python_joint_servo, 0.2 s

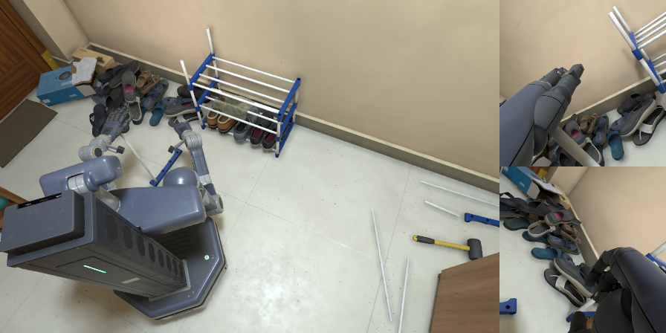R joints 44 16 -39 106 28 -64 -17, 541 -201 352, 33 9 -94, 90 27 34, 20, tips 17 23 106, 17 71 107, 7 44 74, -10 40 66, -21 39 60. L joints -32 32 19 113 5 -79 -14, 538 28 498, 44 -21 -88, -79 38 -48, 29, tips 56 -104 74, 27 -143 96, 4 -153 102, -18 -145 97, -40 -123 85. Torso joints 19. Base. Camera -404 -361 1586, 47 -9 -88, -28 -96 -5
right.servo_j([0.766, 0.283, -0.677, 1.852, 0.483, -1.109, -0.304])
right.gripper.move(0.020)
right.move_thumb(0.017, 0.023, 0.106)
right.move_index(0.017, 0.071, 0.107)
right.move_middle(0.007, 0.044, 0.074)
right.move_ring(-0.010, 0.040, 0.066)
right.move_little(-0.021, 0.039, 0.060)
left.servo_j([-0.554, 0.554, 0.331, 1.973, 0.093, -1.381, -0.252])
left.gripper.move(0.029)
left.move_thumb(0.056, -0.104, 0.074)
left.move_index(0.027, -0.143, 0.096)
left.move_middle(0.004, -0.153, 0.102)
left.move_ring(-0.018, -0.145, 0.097)
left.move_little(-0.040, -0.123, 0.085)
torso.move(0.019)
base.move(0.000, 0.000, 0.000)

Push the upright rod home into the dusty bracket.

right.servo_j([0.763, 0.289, -0.676, 1.851, 0.483, -1.113, -0.299])
right.move_thumb(0.017, 0.023, 0.107)
left.servo_j([-0.561, 0.496, 0.340, 1.953, 0.108, -1.322, -0.253])
left.move_index(0.027, -0.143, 0.097)
left.move_ring(-0.018, -0.145, 0.098)
torso.move(0.018)
